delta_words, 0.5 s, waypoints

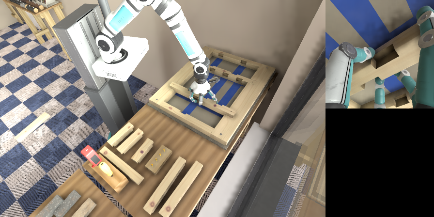R 125 849 747, 0 100 -1, -62 0 -78, 36, tips 0 -27 146, 90 -31 145, 15 21 146, -15 20 146, -90 -30 145. Base. Camera 900, -9 77 63, 99 11 0

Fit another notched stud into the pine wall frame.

R left 2 down 2 away 1 close 15t500524486i499502501m506480493r496479492l500501500
